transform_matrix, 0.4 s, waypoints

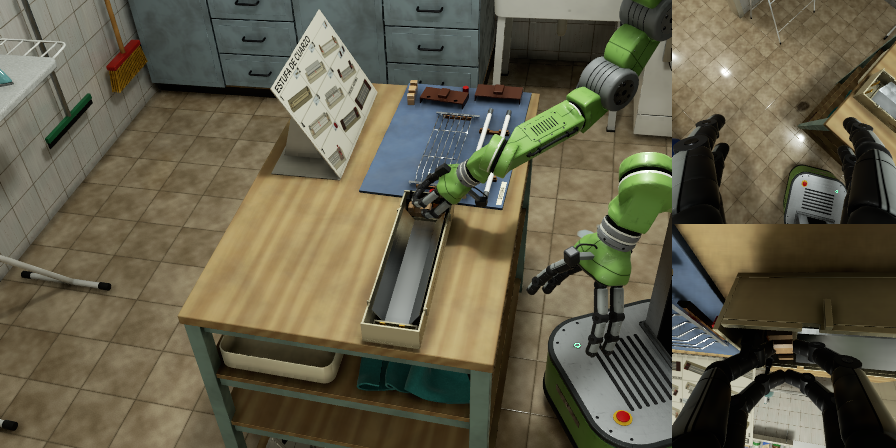R 559 -208 55, 55 -46 -69, 53 84 -13, 14, tips 18 -15 146, 18 15 146, -18 6 142, -18 -5 142. L 503 400 274, 43 8 -90, 21 -98 2, 126, tips 18 74 147, 18 -74 147, -18 -74 147, -18 74 147. Base. Camera 973 1167 1246, -11 -75 -65, -97 23 -10
right matrix: -0.641 0.531 0.554 0.559 0.297 0.837 -0.459 -0.208 -0.708 -0.129 -0.695 0.055; gripper: 0.014; thumb: 0.018 -0.015 0.146; index: 0.018 0.015 0.146; middle: -0.018 0.006 0.142; ring: -0.018 -0.005 0.142
left matrix: 0.876 0.213 0.433 0.503 0.198 -0.977 0.081 0.400 0.440 0.015 -0.898 0.274; gripper: 0.126; thumb: 0.018 0.074 0.147; index: 0.018 -0.074 0.147; middle: -0.018 -0.074 0.147; ring: -0.018 0.074 0.147
base: 0.000 0.000 0.000

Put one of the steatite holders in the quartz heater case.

right matrix: -0.646 0.530 0.549 0.557 0.298 0.838 -0.457 -0.209 -0.703 -0.132 -0.699 0.045; gripper: 0.000; thumb: 0.018 0.002 0.138; index: 0.018 -0.010 0.133; middle: -0.018 -0.008 0.135; ring: -0.018 0.008 0.135
left matrix: 0.876 0.213 0.432 0.505 0.198 -0.977 0.081 0.399 0.440 0.014 -0.898 0.274
